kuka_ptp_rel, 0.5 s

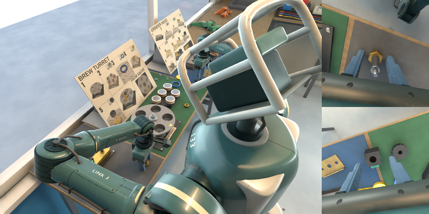R joints 81 75 -82 66 -92 89 -15, 441 -593 72, 0 0 -100, -10 100 0, 58. L joints 97 15 -111 114 -92 70 114, 335 13 14, 1 0 -100, -28 96 0, 48. Torso joints 355. Base. Camera -30 390 761, 46 -60 -66, -79 -61 0

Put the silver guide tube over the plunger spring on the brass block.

L: PTP_REL {A1 -0.05, A2 0.01, A3 -0.02, A4 -0.09, A5 0.04, A6 0.01, A7 -0.10}
L: GRIP(17.7)
